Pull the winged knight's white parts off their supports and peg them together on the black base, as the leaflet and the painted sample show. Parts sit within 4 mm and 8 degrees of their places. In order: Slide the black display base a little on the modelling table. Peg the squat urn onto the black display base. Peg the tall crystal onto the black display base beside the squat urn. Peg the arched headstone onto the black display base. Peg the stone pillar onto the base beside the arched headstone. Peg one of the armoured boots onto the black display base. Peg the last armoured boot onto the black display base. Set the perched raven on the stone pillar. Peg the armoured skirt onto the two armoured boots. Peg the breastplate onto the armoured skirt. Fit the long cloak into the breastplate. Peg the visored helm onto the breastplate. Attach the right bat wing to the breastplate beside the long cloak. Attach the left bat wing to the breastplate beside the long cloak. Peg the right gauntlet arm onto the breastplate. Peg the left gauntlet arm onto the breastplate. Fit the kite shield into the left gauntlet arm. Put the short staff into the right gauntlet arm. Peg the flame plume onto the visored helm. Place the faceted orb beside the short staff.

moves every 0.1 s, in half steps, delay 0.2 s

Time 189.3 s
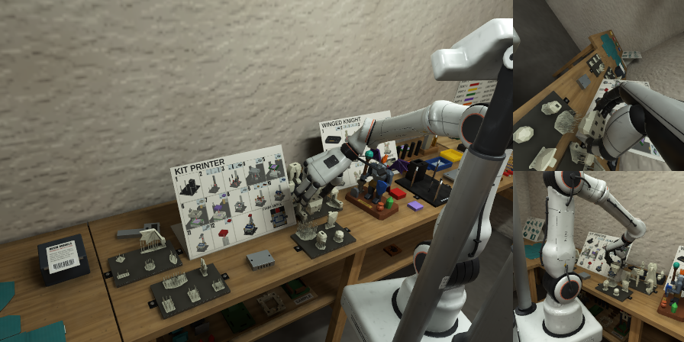C530 R561669516482594530414500448058t522527676i534607678m509605678r485561579l469559573e624565428

R500482606502496499500
R493484604502496499500
R487484604503496501500
R485486604503496501500
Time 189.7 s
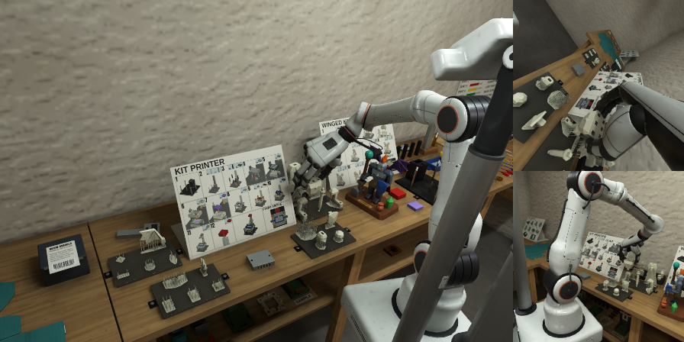C530 R561666536481594529416500446058t522527676i534607678m509605678r485561579l469559573e620570448

R482486603504496501500
R479486600504496501500
R478486598504496501500
R480490596504496501500
